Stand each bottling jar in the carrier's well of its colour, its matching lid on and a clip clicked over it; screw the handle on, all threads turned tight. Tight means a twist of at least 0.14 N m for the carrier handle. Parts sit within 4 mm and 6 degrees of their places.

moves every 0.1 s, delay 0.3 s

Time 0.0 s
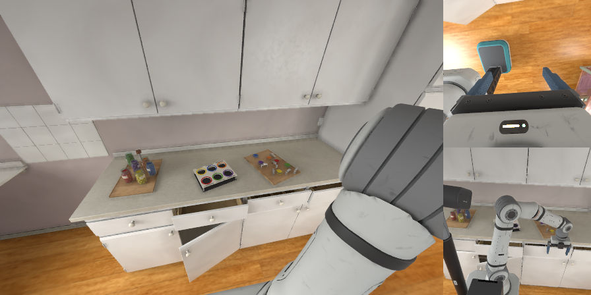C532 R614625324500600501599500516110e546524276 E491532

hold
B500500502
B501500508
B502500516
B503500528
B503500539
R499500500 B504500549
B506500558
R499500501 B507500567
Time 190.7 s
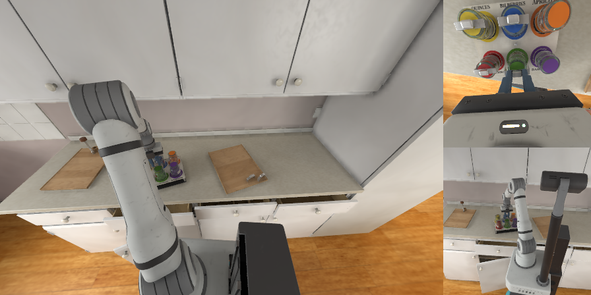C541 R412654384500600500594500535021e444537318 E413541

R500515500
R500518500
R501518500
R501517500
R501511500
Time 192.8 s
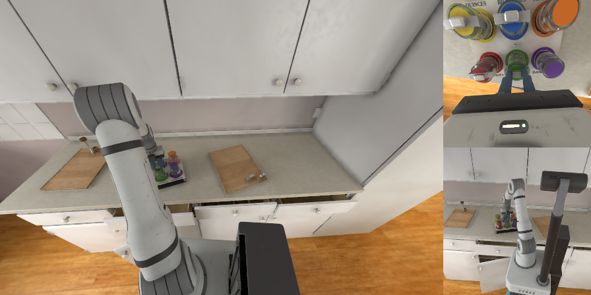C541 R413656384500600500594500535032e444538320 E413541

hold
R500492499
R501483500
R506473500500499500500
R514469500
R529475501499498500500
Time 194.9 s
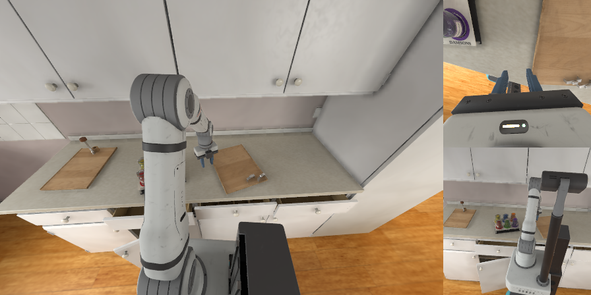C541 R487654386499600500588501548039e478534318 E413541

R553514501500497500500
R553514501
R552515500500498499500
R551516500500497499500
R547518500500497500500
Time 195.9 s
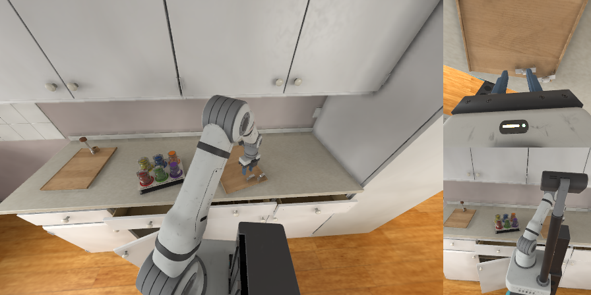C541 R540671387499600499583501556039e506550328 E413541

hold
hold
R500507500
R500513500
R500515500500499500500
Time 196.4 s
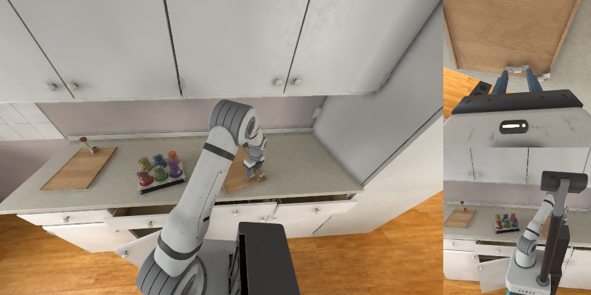C541 R544672387500600499582500557039e508551329 E413541

R500513499
R500507499
hold
hold
R500500500500500500474
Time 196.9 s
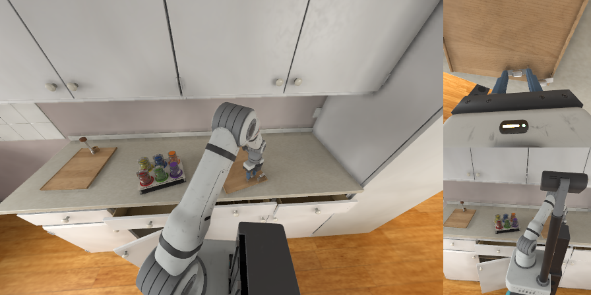C541 R544678387500600499582500558039e509554331 E413541

hold
hold
hold
hold
hold
hold
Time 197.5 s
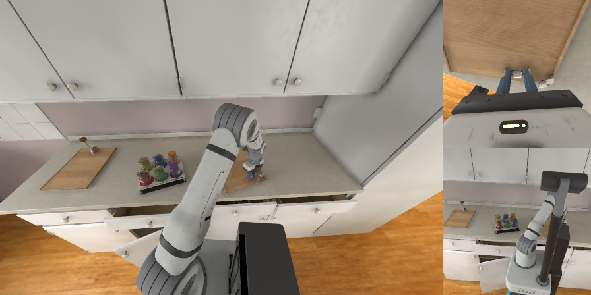C541 R544679387500600500582500558021e509554331 E413541

R499500500500500500490
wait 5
R500491500
R498482500
R489472502501501500500
R477468504500503500500
R464469506500504500500
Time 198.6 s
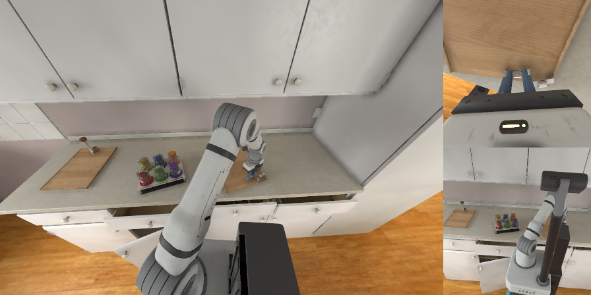C541 R543675387500600500582500558021e508552329 E413541

R455475508500503500500
R450480508500503500500
R449483509500503500500
R448485509500503501500
R448487509499503501500
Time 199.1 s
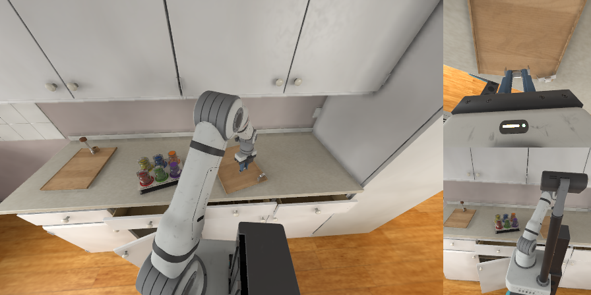C541 R526661390501600500585499553021e495542325 E413541

R448488510500503500500
R448489510500503500500
R447489509500503501500
R447489510500503501500
R448490511500503500500
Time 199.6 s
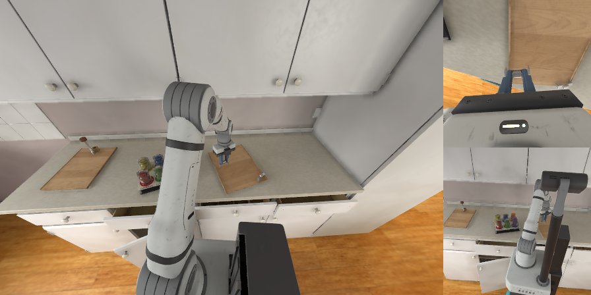C541 R495653395501600500588499548021e480537323 E413541

R448491512500503500500
R448492512500503500500
R448493512500503501500
R447495513500503501500
R448497514500503500500
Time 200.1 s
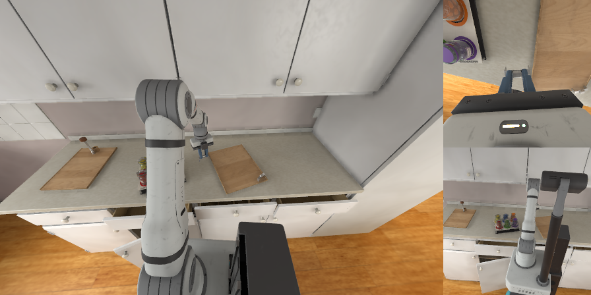C541 R466648401501600500591499542021e468537324 E413541

R448498516501503500500
R449500517501503501500
R453502518500502501500
R460504517500502500500
R471504513500502500500
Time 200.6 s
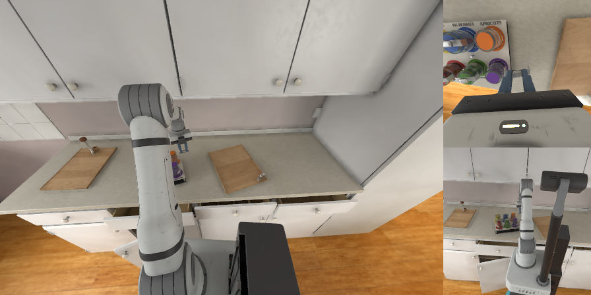C541 R437646409500600500593500537021e455542330 E413541

R482502508
R492500504
R498500501
hold
hold
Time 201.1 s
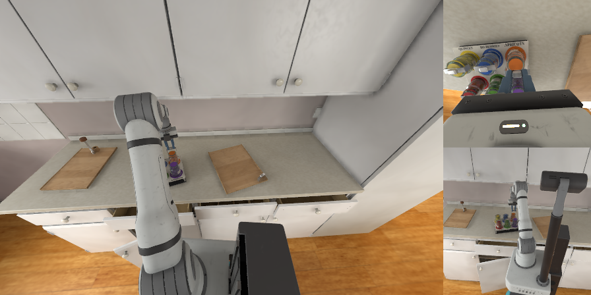C541 R423648414500600499594500535021e448549335 E413541

hold
hold
R500506500
R500512500
R500517500
R500519500
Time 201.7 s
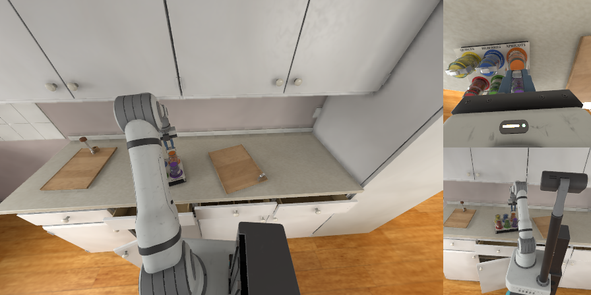C541 R423649415500600500594500535021e448549335 E413541

R500518500
R500516500
R500515500
R500518500500500500500
R500519500
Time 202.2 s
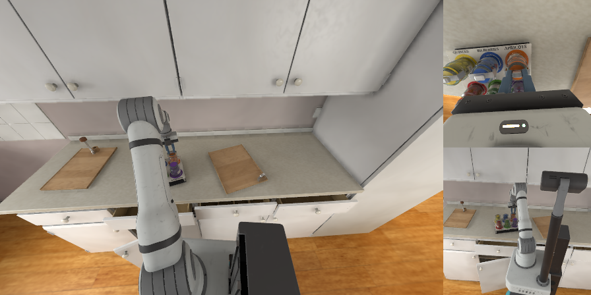C541 R423656415500600500594500535021e447552339 E413541

R500517500
R500511500
R500504500
R500497500
R500492499
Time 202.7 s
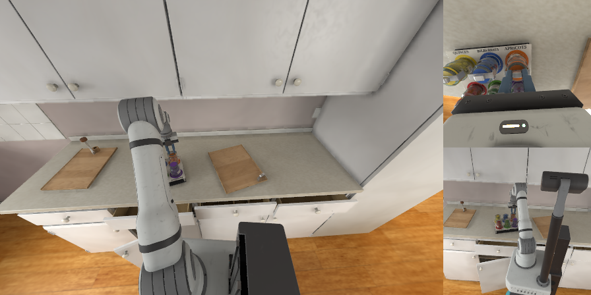C541 R423656415500600501594500535021e447552338 E413541

R500491499
R500494500
hold
hold
hold
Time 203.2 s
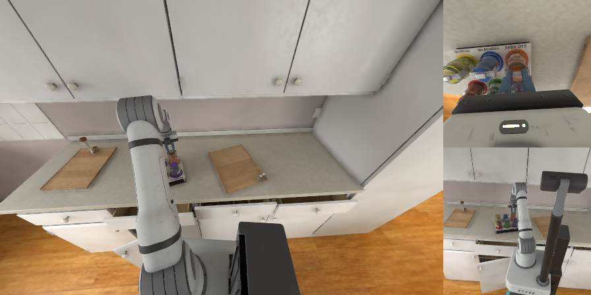C541 R423654415500600500594500535021e448551337 E413541

R500501499
R500503499
R500504499
R500503500500500500515
hold
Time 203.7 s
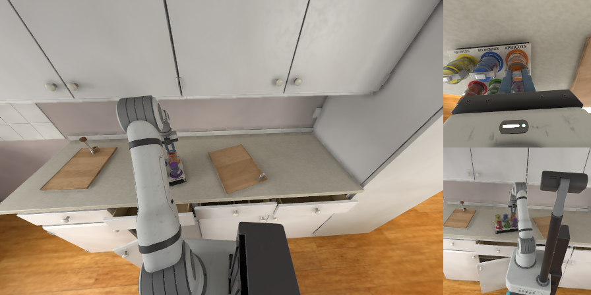C541 R423656414500600500594500535021e448551337 E413541

R500500500
hold
hold
hold
R500492500
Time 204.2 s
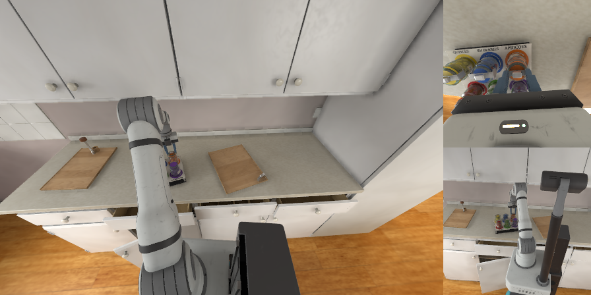C541 R423656414500600500594500535036e448552337 E413541

R501484499
R506483497
R514486495500499500500
R529492491500497500500
R542495487500497500503
R550497484500496500500
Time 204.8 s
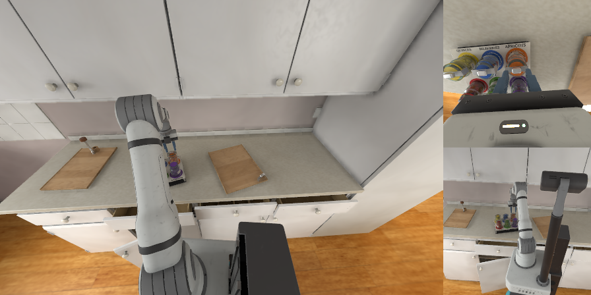C541 R425651414500600500594500535036e450548335 E413541

R552498483500496500500
R552499482500496500500
R552499483499496500500
R552499483499496499500
R551499483500496499500
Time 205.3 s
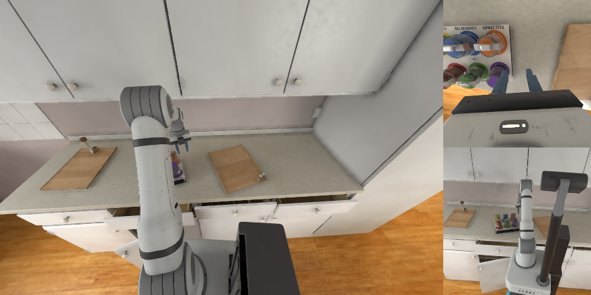C541 R449649406499600500591500541039e462540327 E413541

R551499483500496500500
R552499483500496500500
R552500484500496499500
R552501484500496499500
R552501484499496500500
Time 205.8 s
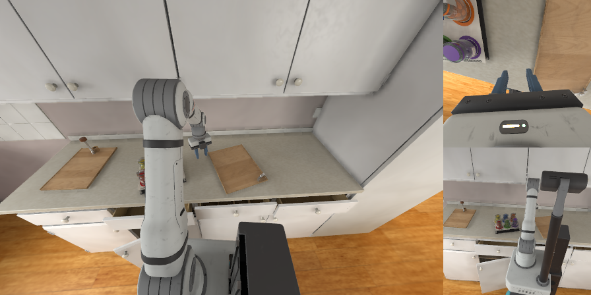C541 R478648397499600500588501548039e474535321 E413541

R553502485499496500500
R553503487500496500500
R552504488500496499500
R552507489500496499500
R552510492500496500500
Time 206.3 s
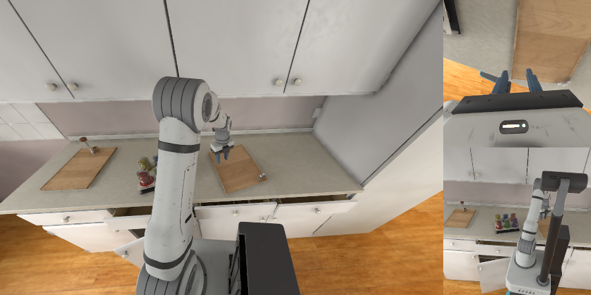C541 R510649388499600500583501556039e486535317 E413541

R551516497500496500500
R549521503500496499500
R547526506500496499500
R544529507500496499500
R540530505500496500500
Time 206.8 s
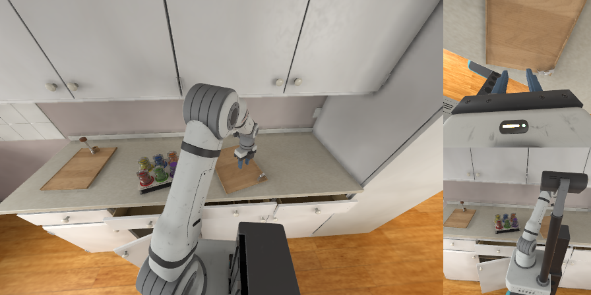C541 R538656385499600500579501562039e501541321 E413541

R535528504500497500500
R525521503500498499500
R514513502501498499500
R506505501
hold
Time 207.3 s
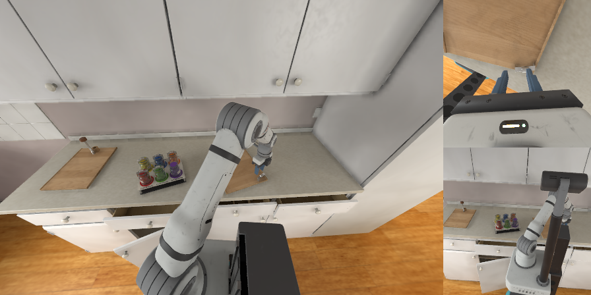C541 R557670387499600499575501567039e515555328 E413541

hold
hold
R499507500
R500513500
R500515500
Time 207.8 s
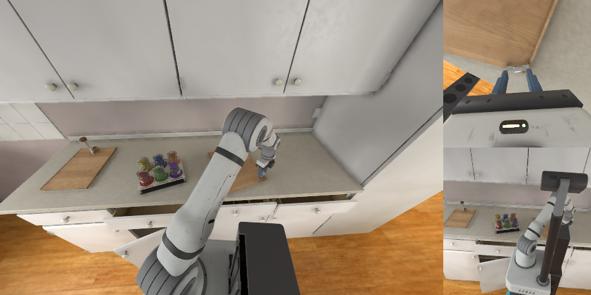C541 R560672388500600500574500568039e516556329 E413541

R500512500
R500507500
hold
hold
R500499500500500500474
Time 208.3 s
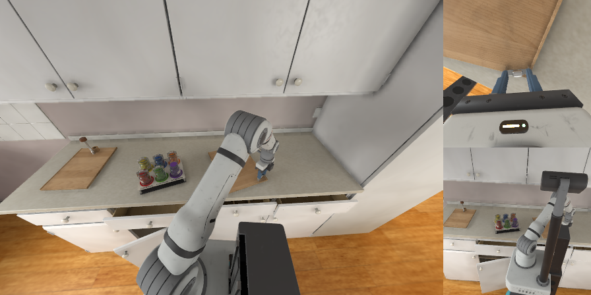C541 R560679388500600500574500568039e518560331 E413541

hold
R500500500
hold
hold
hold
hold
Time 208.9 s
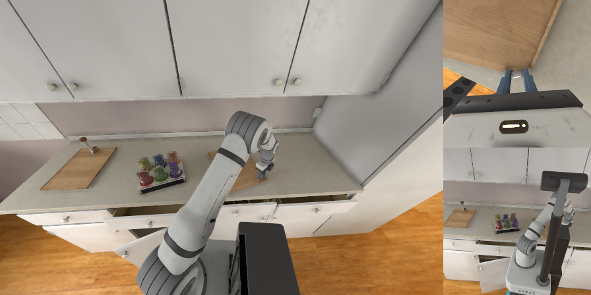C541 R560679388500600500574500568022e518560331 E413541

hold
R499492500
R498483500
R490473500500502500500
R480467500500504500500
R468468500499505500500
R458473501499505500500
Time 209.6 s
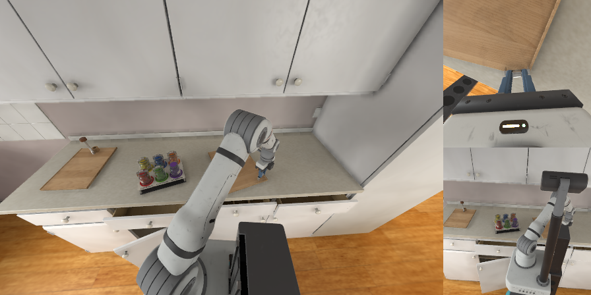C541 R559674388500600500574500567021e515556329 E413541

R453479502500504500500
R450483501500504500500
R450486501500504500500
R449488501500504501500
R449489501500504501500
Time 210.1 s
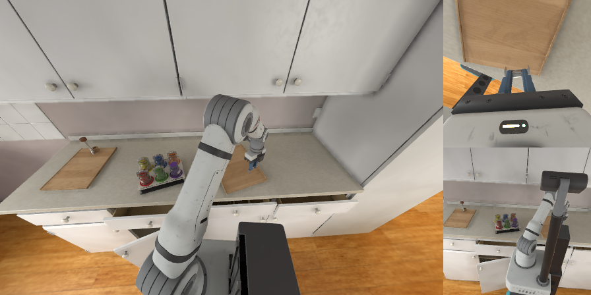C541 R536658389501600500580500560021e500543324 E413541

R449489501500504500500
R449489501500504500500
R449489502500504501500
R450489502500504501500
R449490501500504500500
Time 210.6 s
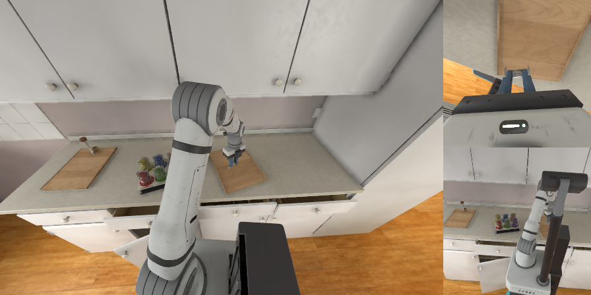C541 R508652389501600500584499554021e486536319 E413541

R449490501500504500500
R449490502500504501500
R449490502500504501500
R449490502500504500500
R449491502500504500500
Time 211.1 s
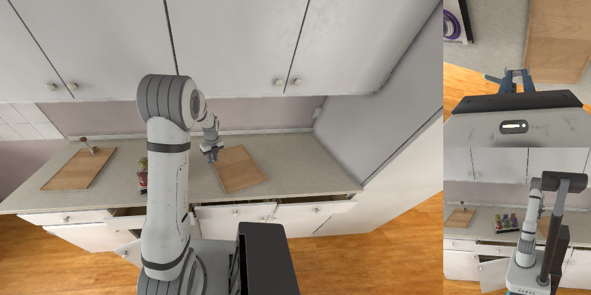C541 R483647390501600500588499548021e473532316 E413541

R449493502500504501500
R448496502500504501500
R449498502500504500500
R452500502500504500500
R459502501500503501500
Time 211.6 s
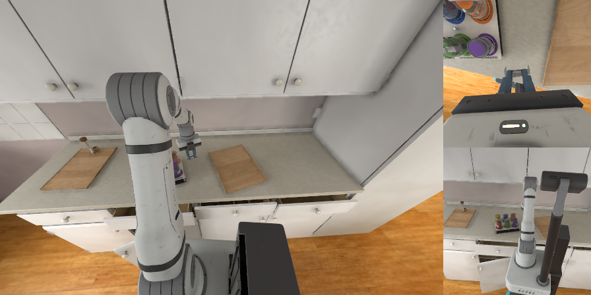C541 R451642390500600500592500540021e462531314 E413541

R471503501500502501500
R483502501
R492501501500501500500
R498500500
hold
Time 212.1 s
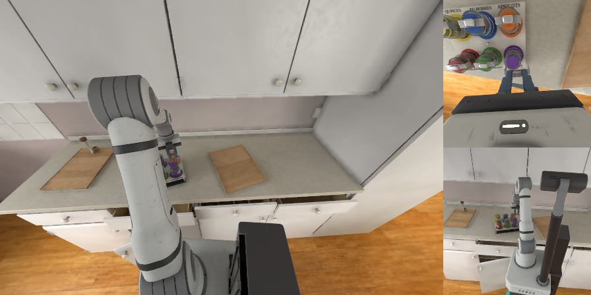C541 R433643391500600500594500535021e455534316 E413541

hold
hold
R500500500
R500504500
R500510500
R499516500
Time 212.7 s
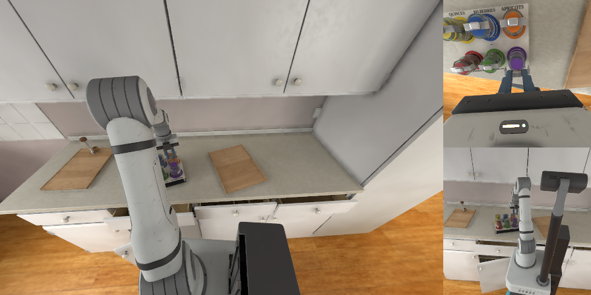C541 R432643391500600500594500535021e454534317 E413541

R499520500
R500521499
R500520499
R500517500
R500515500
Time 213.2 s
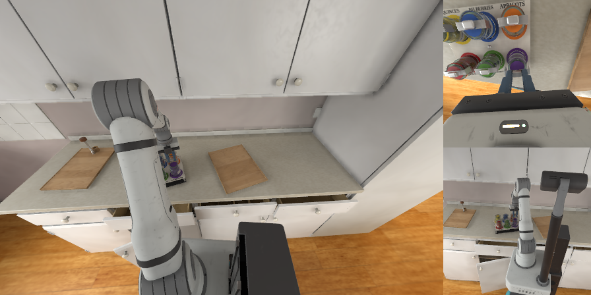C541 R432652391500600500594500535021e453536321 E413541

R500514500
R500517500
R500518500499500500500
R500518500
R500514500
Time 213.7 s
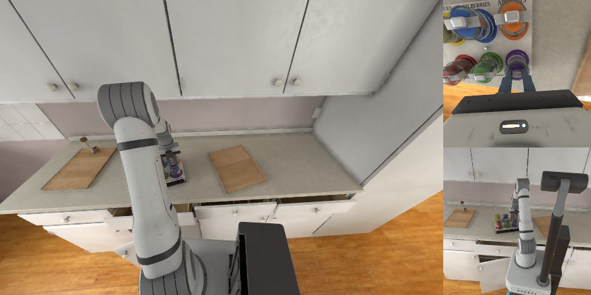C541 R431657392500600501594500535021e452538324 E413541

R500507500
R500500500
R500494500
R500491500
hold
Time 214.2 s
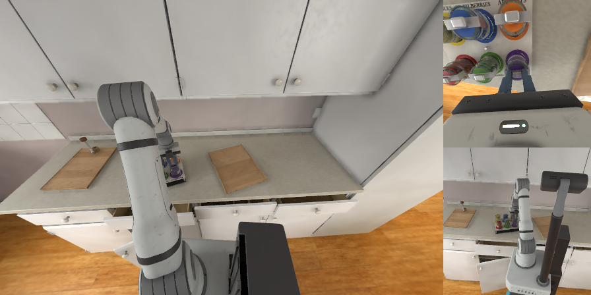C541 R432656391500600500594500535021e453538323 E413541

hold
R500498500
hold
hold
R500501500
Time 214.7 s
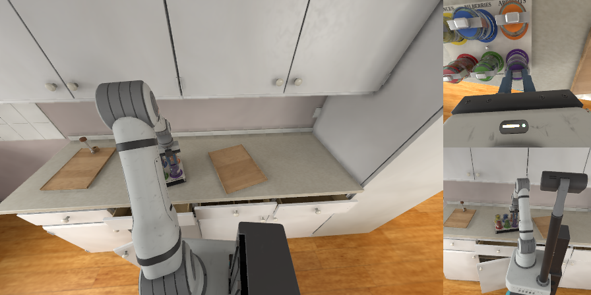C541 R432655391500600500594500535021e453537322 E413541

R500504500
R501504500
R501503499500500500515
hold
hold
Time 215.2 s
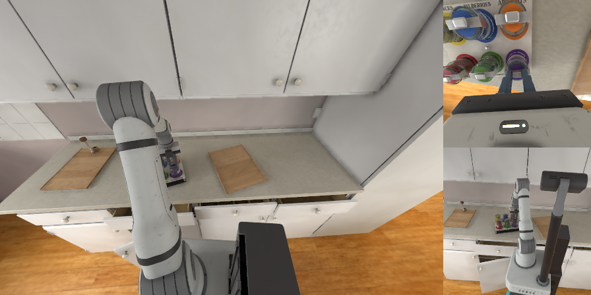C541 R432656391500600500594500535021e453538322 E413541

R500500500
hold
hold
hold
R500493500
R500485500
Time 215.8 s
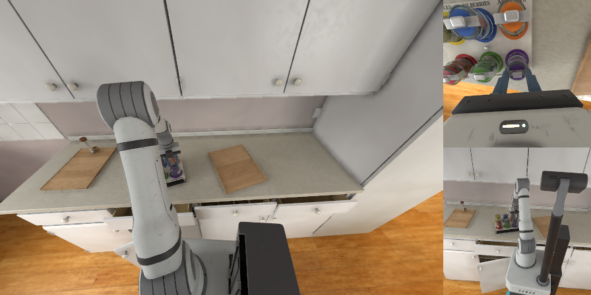C541 R432656391500600500594500535036e453538323 E413541

R500475500
R500470500
R500475500
R500484500
R500493500
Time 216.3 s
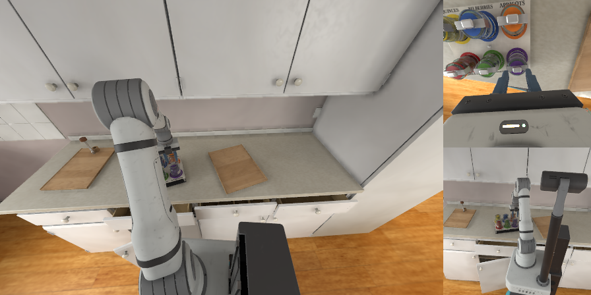C541 R432645391500600500594500535036e454535318 E413541

R500498500
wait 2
B501500501
B506500505
B512500512
R498500500 B517500521
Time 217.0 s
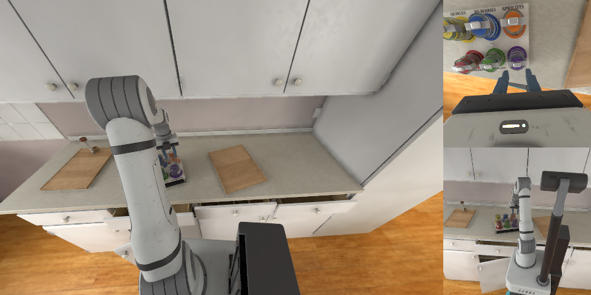C541 R432642391500600500594500535036e454533316 E413541

B523500530
R499500500 B529501538
B534501546
B539501551
B543502558
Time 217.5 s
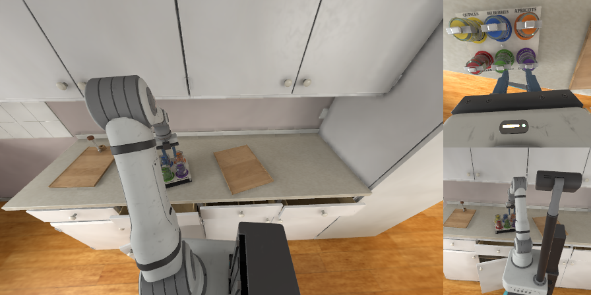C541 R431642391500600500594500535036e454533316 E413541

R499500500 B547503566
R498500499 B550504570
B552504571
B552505573
B553506574
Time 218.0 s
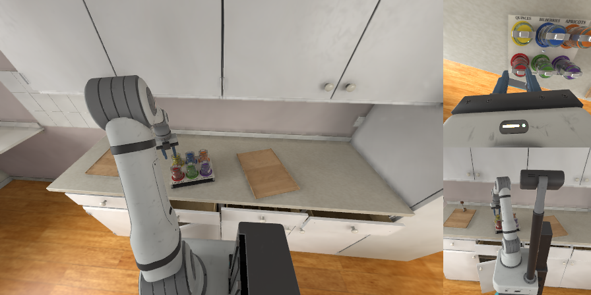C541 R431642391500600500594500535036e450533316 E413541

B553507573
B552507571
B551508567
B549509560
B545509552
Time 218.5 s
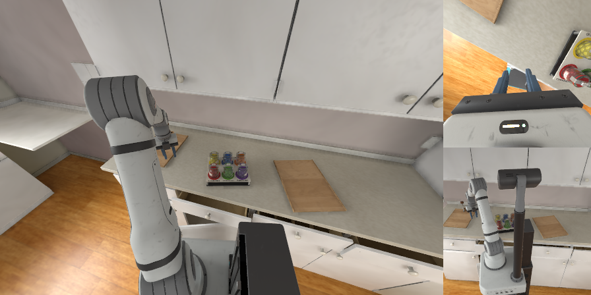C541 R431642391500600500594500535036e451533316 E413541

B541509544
R503500501 B538511532
B533511525
B528511521
R503500501 B524512512
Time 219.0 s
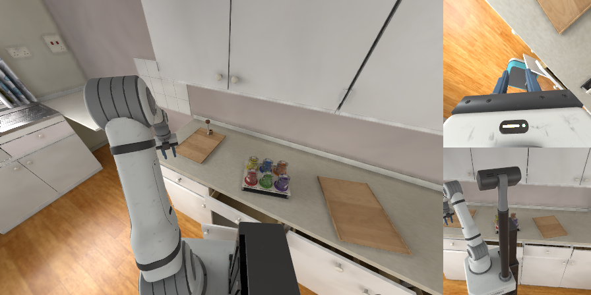C541 R431643390500600500594500535036e451533315 E413541

R501500500 B519512506
B513512501
hold
B505513492
B507513487
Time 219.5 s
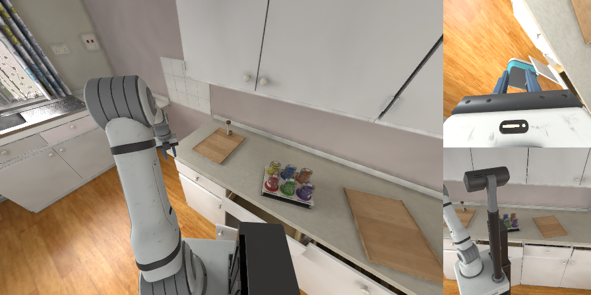C541 R432642391500600500594500535036e455533316 E413541

B510512478
R500500500 B513512465
B516512451
B520511437
R500500501 B523510422
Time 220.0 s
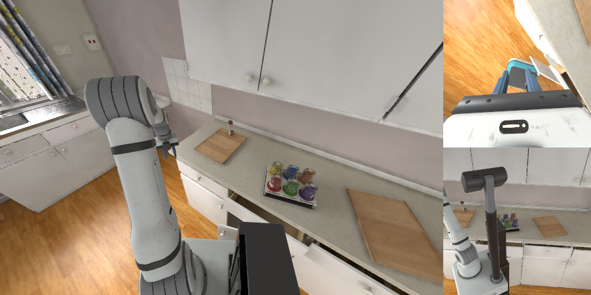C541 R432642391500600500594500535036e454533316 E413541

B526509410
R502500500 B529508399
R501500500500501500500 B532506390
B535505382
R500500501 B537505375
